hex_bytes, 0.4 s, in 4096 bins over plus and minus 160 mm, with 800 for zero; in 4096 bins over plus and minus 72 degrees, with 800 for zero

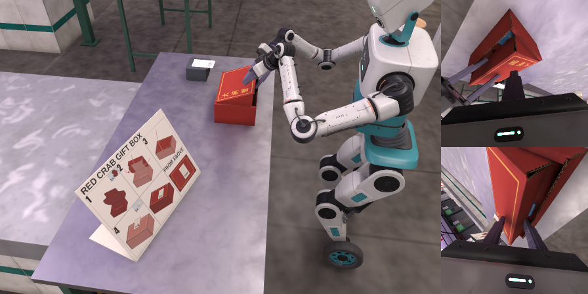R 141 835 1318, -59 63 -50, 77 63 -11, 54. L 109 782 1239, -48 76 43, -67 0 -74, 0. Base. Camera 981, 0 69 73, 100 0 0

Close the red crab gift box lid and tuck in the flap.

80080080080080080097185E7998BA81280B80DFFF800800800
